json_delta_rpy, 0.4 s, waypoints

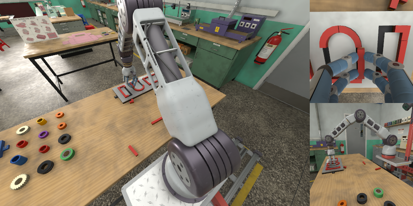R 923 -110 55, -2 0 -100, -3 100 0, 8, tips 18 -12 147, 18 12 147, -18 11 146, -18 -13 146. Base. Head -36 47. Camera 270 143 574, 55 -40 -74, -59 -81 0

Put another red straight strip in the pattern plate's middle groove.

{"arm": {"position": {"x": 2.9, "y": -4.6, "z": -3.0}, "rotation": {"roll": -0.2, "pitch": -0.2, "yaw": 0.2}, "grip": 0.00, "thumb": {"thumb_x": 0.0, "thumb_y": 12.2, "thumb_z": -5.5}, "index": {"index_x": 0.0, "index_y": -18.2, "index_z": -8.6}, "middle": {"middle_x": 0.0, "middle_y": -16.4, "middle_z": -8.0}, "ring": {"ring_x": 0.0, "ring_y": 16.0, "ring_z": -7.2}}, "base": {"forward": 0.0, "left": 0.1, "turn_left": 0.0}, "head": {"pan": 0.1, "tilt": 0.0}}
